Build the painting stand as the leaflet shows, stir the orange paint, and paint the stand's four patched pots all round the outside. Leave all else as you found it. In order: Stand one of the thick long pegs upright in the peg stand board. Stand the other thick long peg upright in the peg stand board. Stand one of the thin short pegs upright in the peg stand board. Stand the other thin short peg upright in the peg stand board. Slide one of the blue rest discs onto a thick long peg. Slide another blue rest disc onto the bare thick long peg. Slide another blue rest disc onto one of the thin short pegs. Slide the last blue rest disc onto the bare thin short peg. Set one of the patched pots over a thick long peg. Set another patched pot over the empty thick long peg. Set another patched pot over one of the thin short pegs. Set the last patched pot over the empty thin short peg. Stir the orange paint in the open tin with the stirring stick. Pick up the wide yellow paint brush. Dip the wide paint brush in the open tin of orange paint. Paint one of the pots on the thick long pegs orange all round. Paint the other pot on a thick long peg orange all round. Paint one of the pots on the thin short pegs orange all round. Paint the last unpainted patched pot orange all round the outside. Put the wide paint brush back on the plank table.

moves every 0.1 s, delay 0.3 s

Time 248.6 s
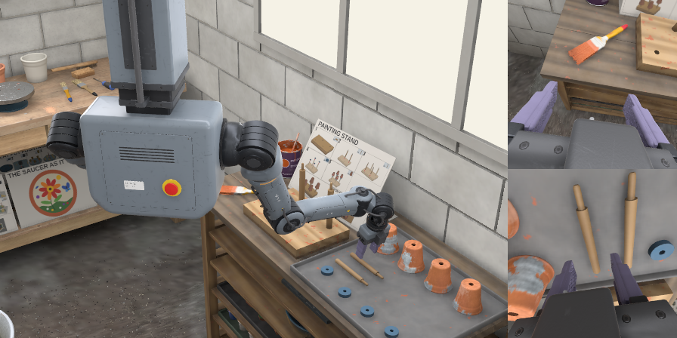C528 R593843736486597522415500447049e522773689 L435817833564565541554501416094e395760726

R504517494
R502516498
R500509500
hold
hold
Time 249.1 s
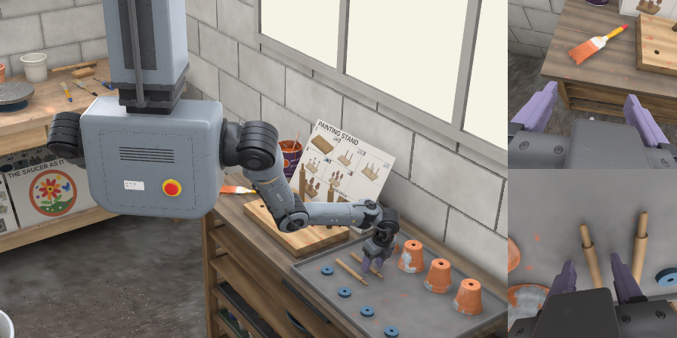C528 R597853730486597522415500447049e526771689 L435817833564565541554501416094e395760726

R500500500500500500460
R500500500500500500460
R500500500500500500460
R500500500500500500460
R500500500500500500467
hold
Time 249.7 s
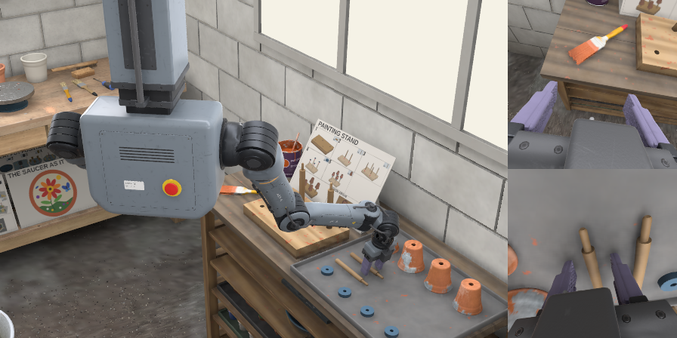C528 R597855730486597522415500447047e526771689 L435817833564565541554501416094e395760726

hold
hold
hold
hold
R500489500500499499500
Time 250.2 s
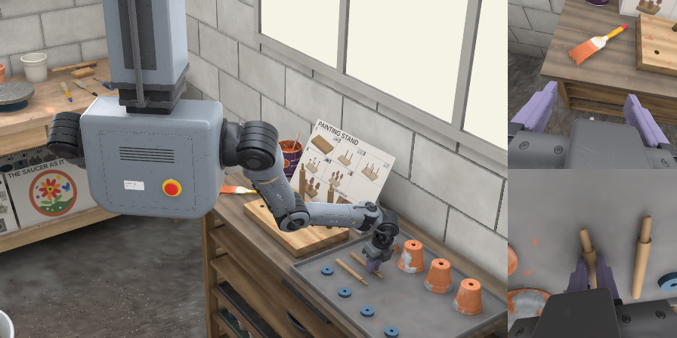C528 R597855730486597522415500447014e526771689 L435817833564565541554501416094e395760726

R499477501500498498500
R495473504500495495500
R491473508500491491500
R488475511500488488500
R487478513500487487500
R486480513501487487500
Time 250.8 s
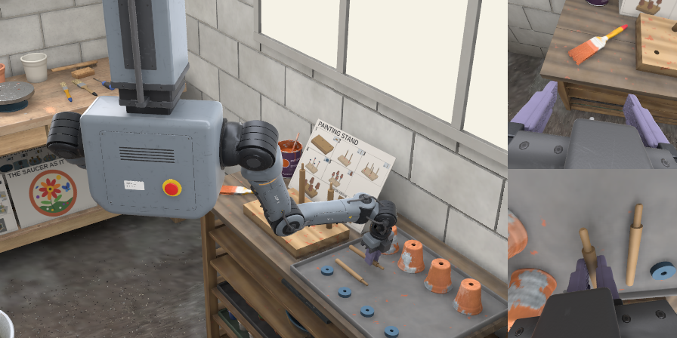C528 R596845732491597521419505442014e522773687 L435817833564565541554501416094e395760726

R485480514502486488500
R485481515502486488500
R485482515501486488500
R483483516502485488500
R483483516502485488500
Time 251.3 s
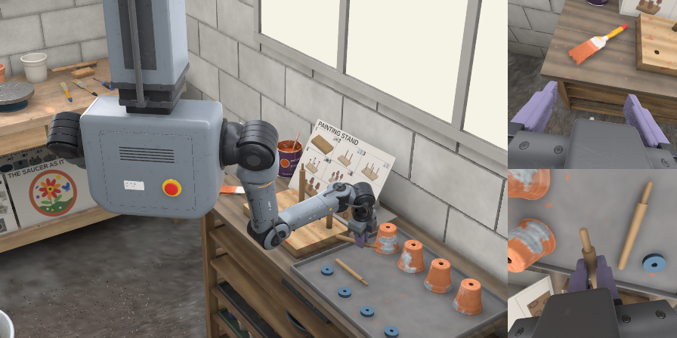C528 R588833739510597523439524424014e510779679 L435817833564565541554501416094e395760726

R483484517502486489500e492505483
R483485517503485489500e493504484
R482485518503485489500e491502487
R480486519503485489500e492501489
R480486519504485490500e492502489
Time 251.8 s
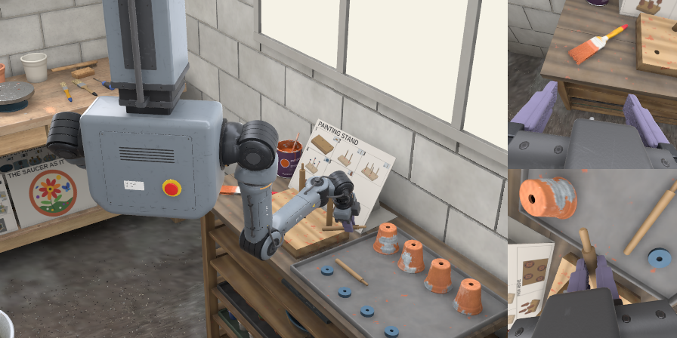C528 R579823748524592530470537412014e504782669 L435817833564565541554501416094e395760726

R480487519504485490500e493502490
R480488520504486489500e493501492
R479489520504486489500e494500492
R479490520504485490500e495500492
R479490521504485490500e496500493
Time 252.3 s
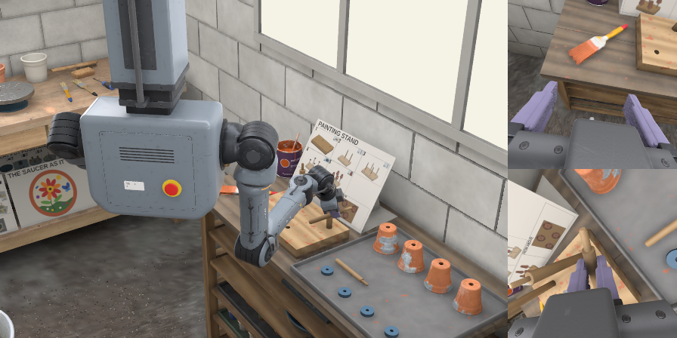C528 R568816759532584544505545411014e500783663 L435817833564565541553501416094e395761726

R478491522505485489500
R476492523505485489500
R476493522505485490500
R476493522505485490500
R475494523505486490500
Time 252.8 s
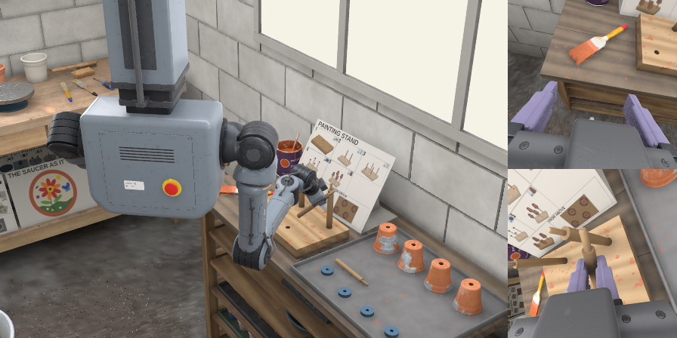C528 R556810771534573559539547420014e498783659 L435817833564565541554501416094e395760726

R475496523506486489500
R475496524506485489500
R475497524506486489500
R475498525506486489500
R473500525506486489500
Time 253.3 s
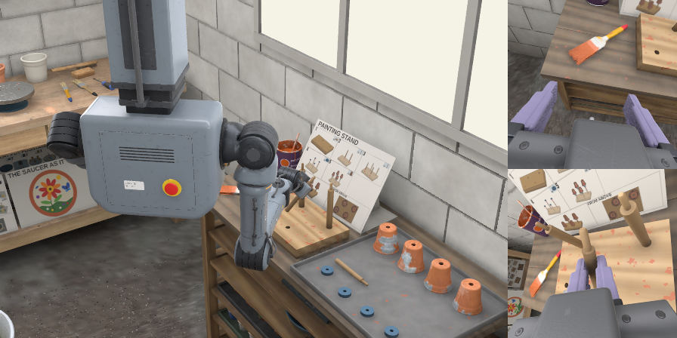C528 R543807784529560575568542440014e499783657 L435817833564565541554501416094e395760726

R473501525506486489500
R473502526507487489500
R473504526507487489500
R472505526506487488500
R472507527506488487500
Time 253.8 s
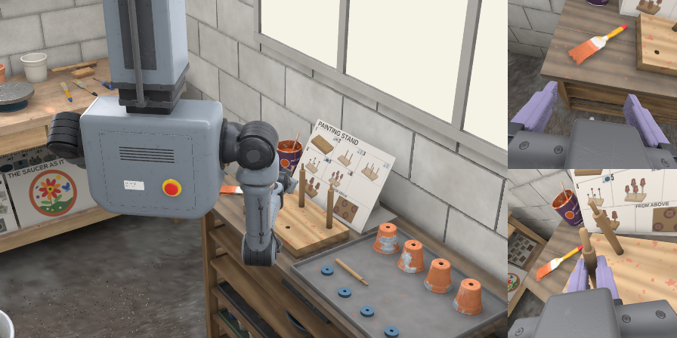C528 R528807798519545587589530465014e504783660 L435817833564565541554501416094e395760726

R472509528507489487500
R473511527507490488500
R477513525506491489500
R485517516503494492500
R493519507501497496500
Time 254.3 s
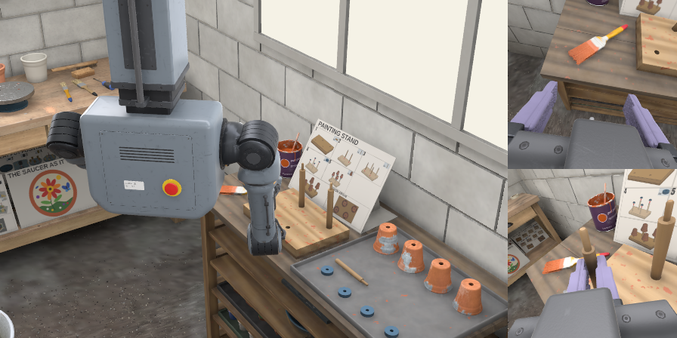C528 R513811814507531595599510489014e507781671 L435817833564565541554501416094e395760726

R497513501
R499504500
hold
hold
R501505501
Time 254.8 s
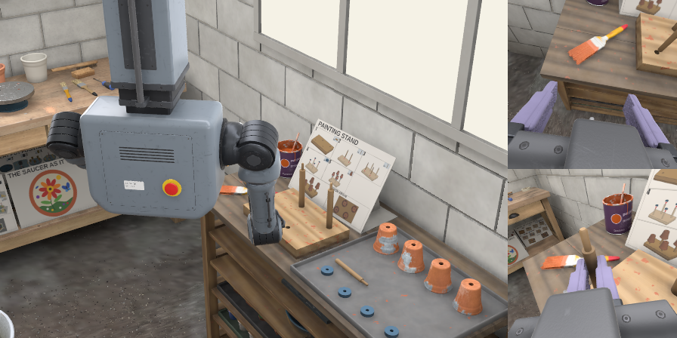C528 R507818820503526597600500497014e508778680 L435817833564565541554501416094e395760726

R501509502
R500509502
R500509501
R500511500
R500514500
R500514500
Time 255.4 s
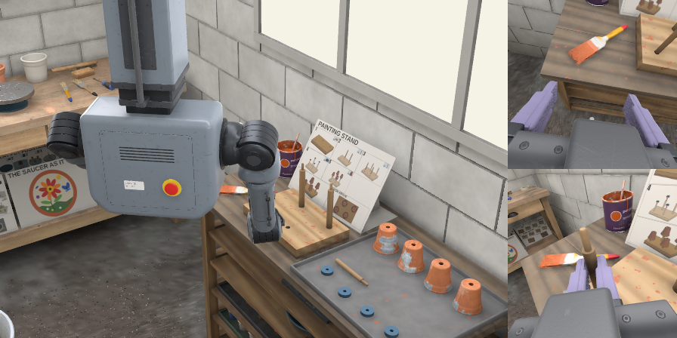C528 R507821821503526597600500497014e507778682 L435817833564565541554501416094e395760726

R500513500
R500508500
hold
hold
R500502499500500500535
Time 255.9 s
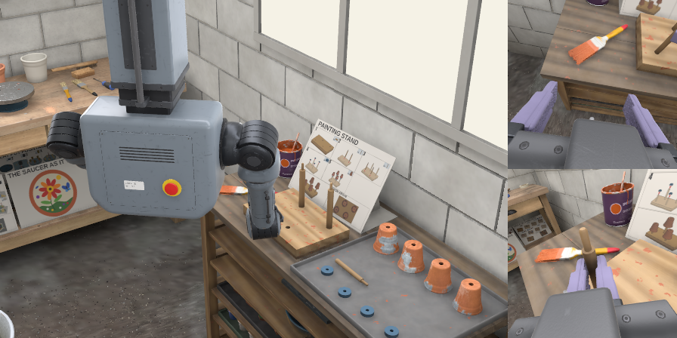C528 R507828821503526597600500497014e507776685 L435817833564565541554501416094e395760726

hold
hold
R500501500
hold
hold
R500497494
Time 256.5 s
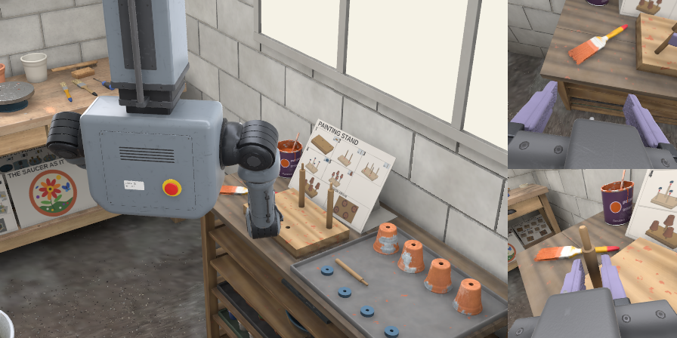C528 R507829821503526597600500497032e507776686 L435817833564565541554501416094e395760726

R500493485
R503490474499501502500
R508487466497503505500
R514488466495506508500
R520493471493509510500
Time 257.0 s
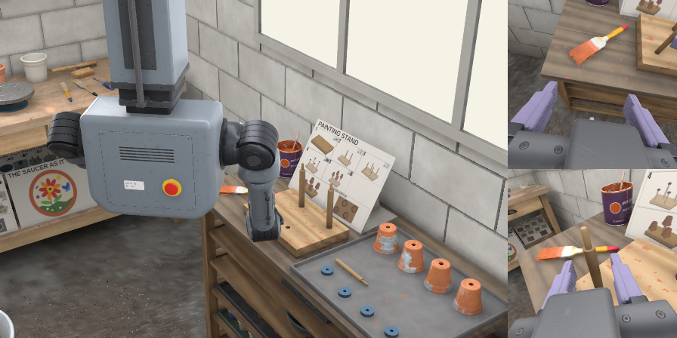C528 R507828818503526597600500497049e507778681 L435817833564565541554501416094e395760726

R522496476492510512500
R523498478492511513500
R523499478492511512500
R522499478492512512500
R522499479492512512500
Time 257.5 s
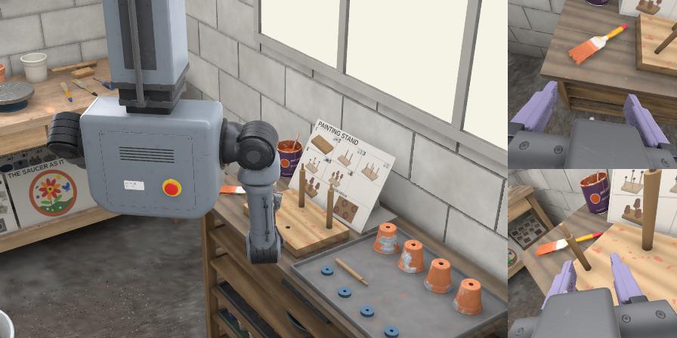C528 R515823801509537592597516484049e506783662 L435817833564565541553501415094e395760726

R522500479492512511500
R522500480493513511500
R520501480493514511500
R520501481493514510500
R520502482493514510500
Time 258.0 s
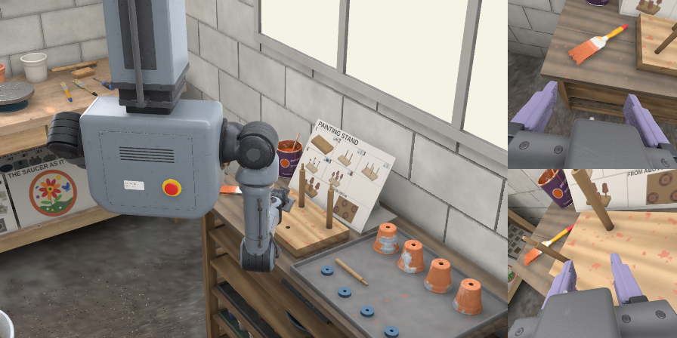C528 R528822788519554582585533459049e502783654 L435817833564565541554501416094e395760726

R520502482493514510500
R519502483494514510500
R519503483494515510500
R519504483494515510500
R518504484495515509500
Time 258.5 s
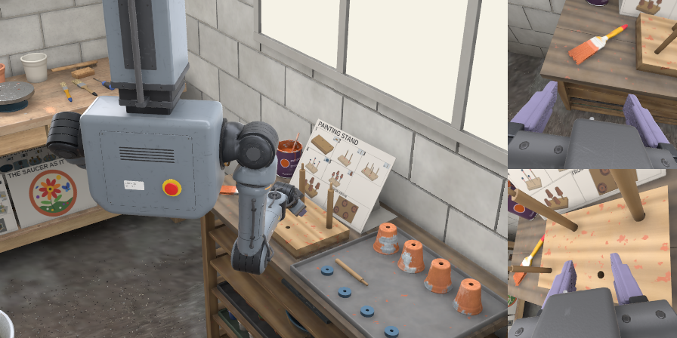C528 R539823777526568568563542434049e497783654 L435817833564565541554501416094e395760726

R518504484495515509500
R517505484495515510500
R517505484495515510500
R516506484496515509500
R516506485496516509500
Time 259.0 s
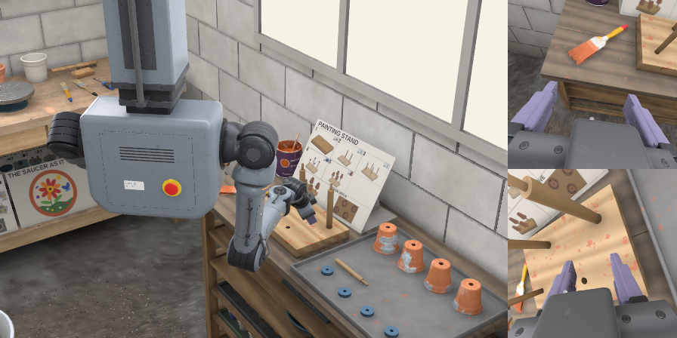C528 R549825768529580553533544416049e495783657 L435817833564565541554501416094e395760726

R515506485496516510500
R515505485497515510500
R515507484497515510500
R514507484497516510500
R514506485497516510500
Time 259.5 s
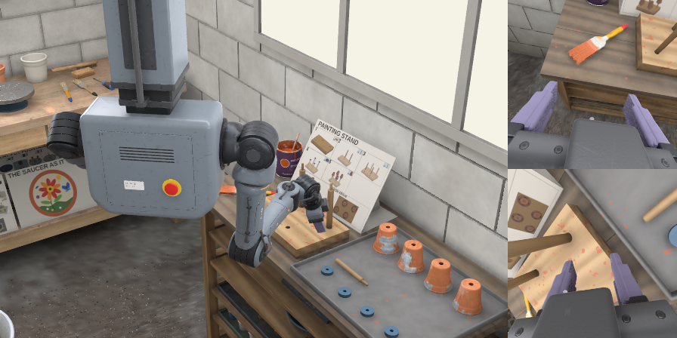C528 R558828759526589538498540408049e496782662 L435817833564565541554501416094e395760726

R513507485498515510500
R513508484498515511500
R512507484498515511500
R512507484498515511500
R512507484498514511500
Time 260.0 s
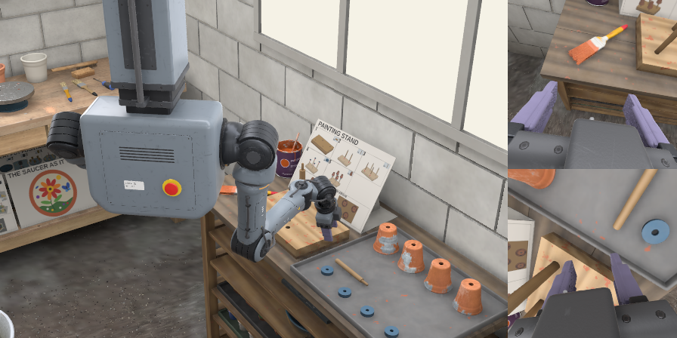C528 R565832750518594528464532413049e498782668 L435817833564564541554501416094e395760726

R512507483499514511500
R512507483499514511500
R511508483499514512500
R511507482499514512500
R509506483499513511500
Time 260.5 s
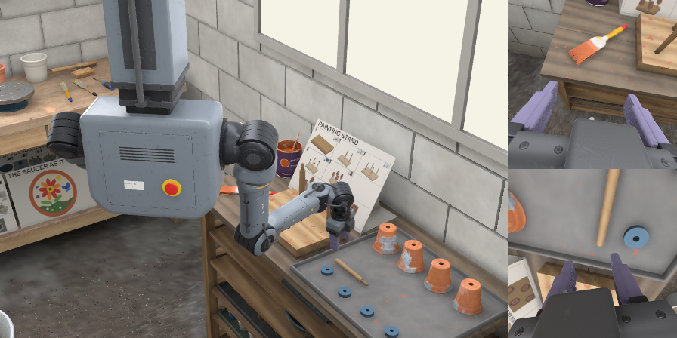C528 R572836741504597522435519427049e501780675 L435817833564564541554501416094e395760726

R508505486499510509500
R505504491500506506500
R502501496500503503500
hold
R500500500
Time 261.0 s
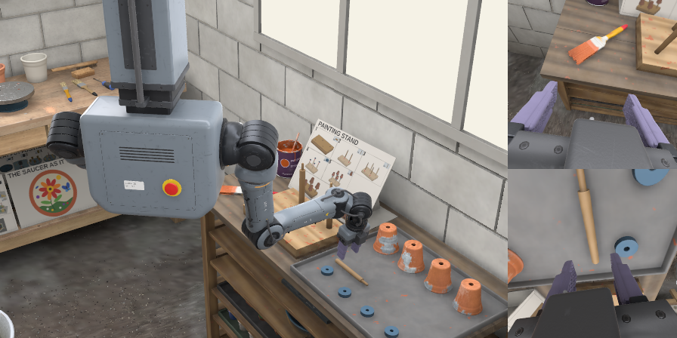C528 R577840732488597522417502445049e507779679 L435817833564565541554501416094e395760726

hold
R502503498
R505508493
R508513487
R511517484
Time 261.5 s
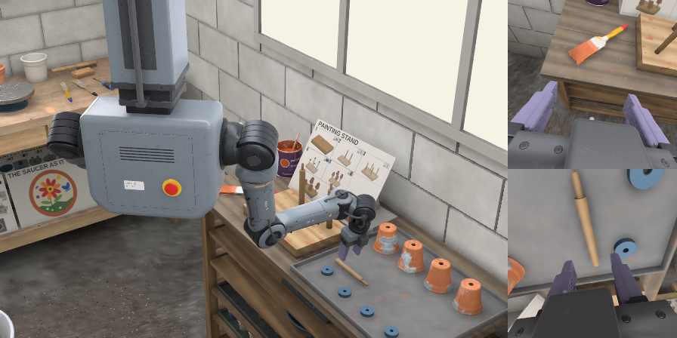C528 R578840730486597522415500447049e507778680 L435817833564565541554501416094e395760726

R510519485
R508518488499499499500
R505517492
R503517496
R501513499
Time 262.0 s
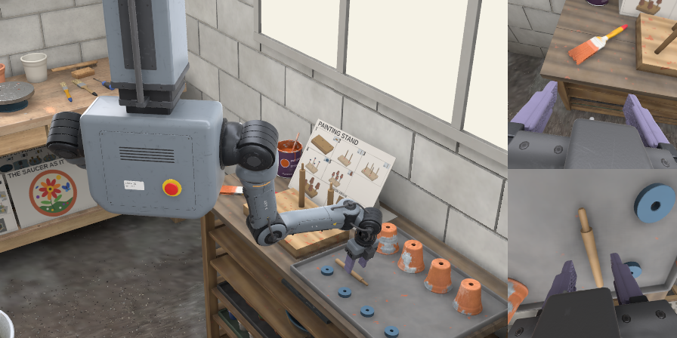C528 R582849723486596522415500447049e509778682 L435817833564565541554501416094e395760726

hold
R500501500
R500500500500500500460
R500500500500500500460
R500500500500500500460
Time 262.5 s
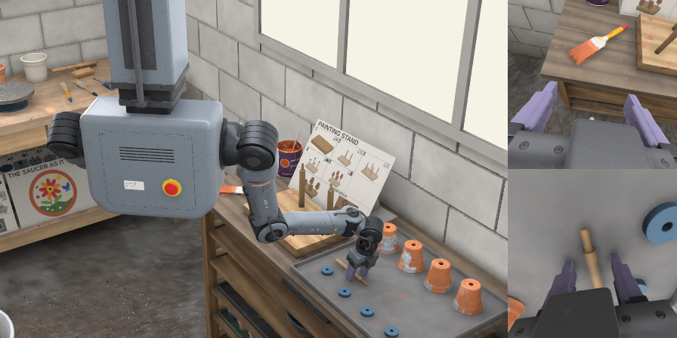C528 R583855722487597521416500446049e510777684 L435817833564565541554501416094e395760726

hold
R500500500500500500460
R500500500500500500470
hold
hold
hold
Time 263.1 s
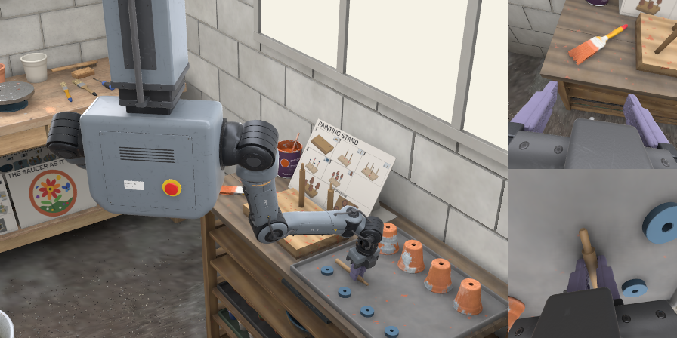C528 R583855722487597521416500446015e510777684 L435817833564565541554501416094e395760726

hold
R500488500
R500477501500499499500
R500475505500495495500
R498477510500490490500
R496479513500487488500
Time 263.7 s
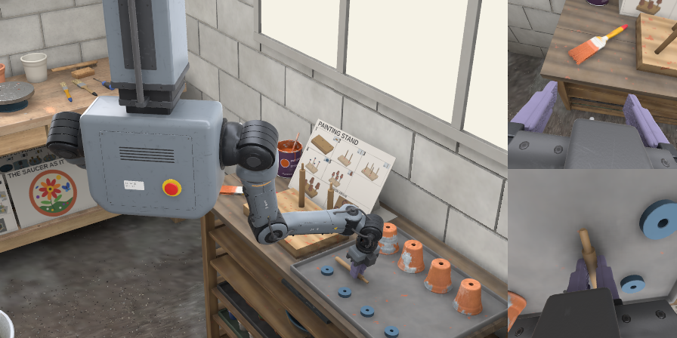C528 R583851722487597521416501446014e510777683 L435817833564565541554501416094e395760726

R496482514500486488500
R496484514500486488500
R494484514501487487500
R492484514501487487500
R491484515501486488500
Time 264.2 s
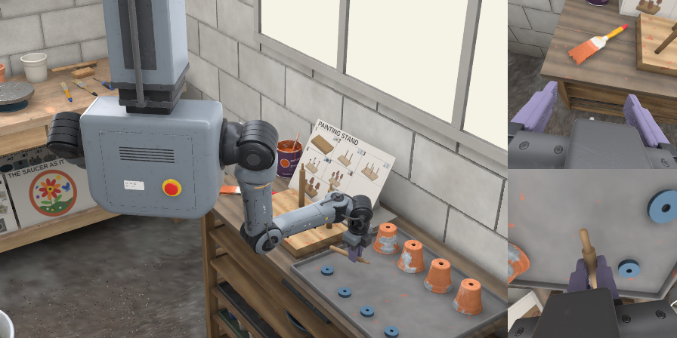C528 R582839728502598519431515430014e505780675 L435817833564565541554501416094e395760726

R491484515502486488500
R490484515502486488500e494503482
R489485516502486488500
R489485516502486488500
R486486516502486488500
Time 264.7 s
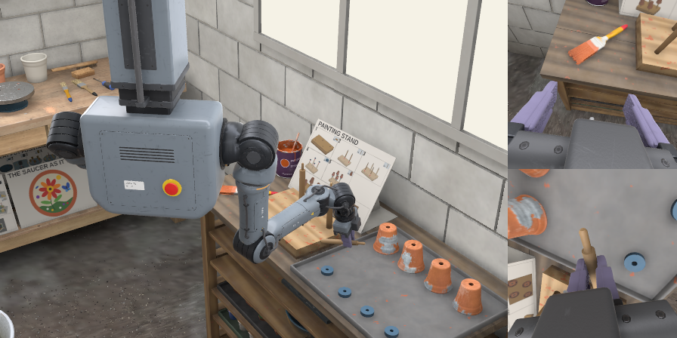C528 R577830736520595524457531415014e500782667 L435817833564565541553501416094e395760726

R486486516503486488500
R486486516503486488500
R485486517503486488500
R485487517503486488500
R484488517503486489500
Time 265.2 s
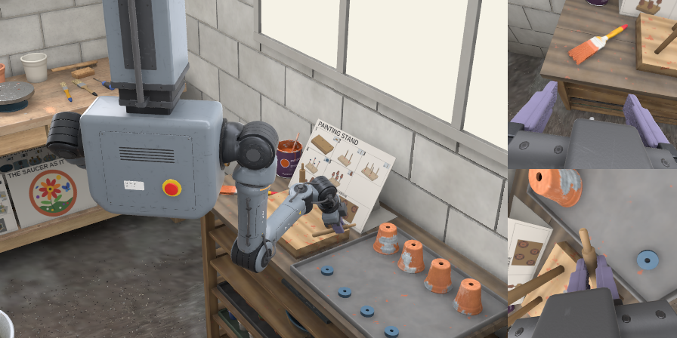C528 R570822745534587535490540409014e498783657 L435817833564565541554501416094e395760726

R483488516503486489500
R483489516504486488500
R482490517504486488500
R482490517504486488500
R482491517504486488500
